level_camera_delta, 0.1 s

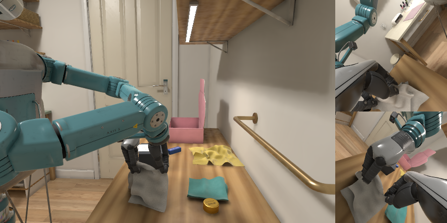R -17 277 553, 15 99 2, 12 -4 99, 0, tips 15 43 124, 22 51 126, 5 42 123. L -101 286 571, 14 99 -5, 13 4 99, 1, tips 14 -34 125, 21 -50 126, 4 -51 126. Base. Camera 378, 0 19 98, 100 0 0

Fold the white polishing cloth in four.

R500488506500500500501t506536478i496472484m501491494 L500490505500500500499t502486496i499509497m501505498 B500500500
